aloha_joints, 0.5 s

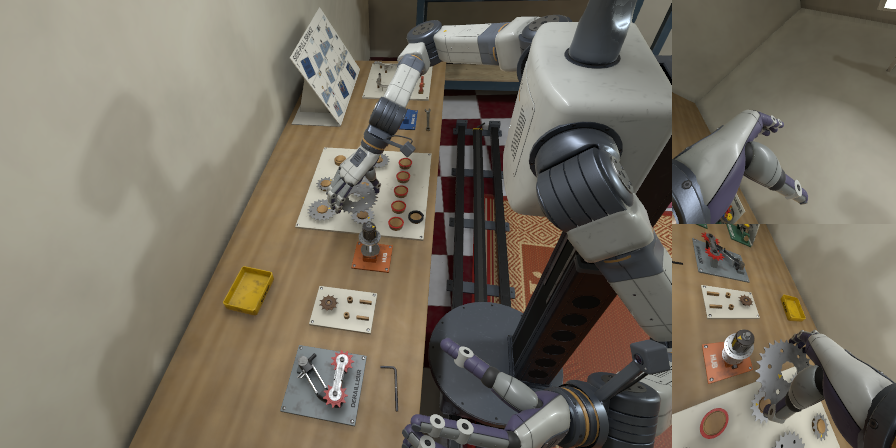R joints 70 40 -90 121 47 -60 44, 455 -40 133, -3 -2 -100, 72 69 -4, 96, tips 15 -2 124, 22 120 114, 4 123 113, -12 120 113, -28 115 94. L joints -44 13 81 135 114 -22 30, 257 538 448, 95 -30 14, -24 -91 -34, 96, tips 15 12 123, 21 -106 124, 4 -106 125, -13 -107 122, -28 -104 102. Torso joints 778. Base. Camera 287 715 890, 21 -64 -74, -97 -21 -9
[-0.765, 0.222, 1.414, 2.352, 1.986, -0.388, 0.517, 1.00, 0.015, 0.012, 0.123, 0.021, -0.106, 0.124, 0.004, -0.106, 0.125, -0.013, -0.107, 0.122, -0.028, -0.104, 0.102, 1.221, 0.705, -1.569, 2.106, 0.817, -1.045, 0.775, 1.00, 0.015, -0.002, 0.124, 0.022, 0.120, 0.114, 0.004, 0.123, 0.113, -0.012, 0.120, 0.113, -0.028, 0.115, 0.094, 0.778, 0.000, 0.000, 0.000]

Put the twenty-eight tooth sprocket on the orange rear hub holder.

[-0.761, 0.219, 1.413, 2.351, 1.988, -0.393, 0.511, 1.00, 0.015, 0.012, 0.123, 0.021, -0.106, 0.124, 0.004, -0.106, 0.125, -0.013, -0.107, 0.122, -0.028, -0.104, 0.102, 1.213, 0.668, -1.559, 2.113, 0.791, -1.093, 0.829, 0.97, 0.015, 0.011, 0.125, 0.021, 0.113, 0.117, 0.004, 0.120, 0.113, -0.013, 0.120, 0.113, -0.028, 0.117, 0.093, 0.779, 0.000, 0.000, 0.000]
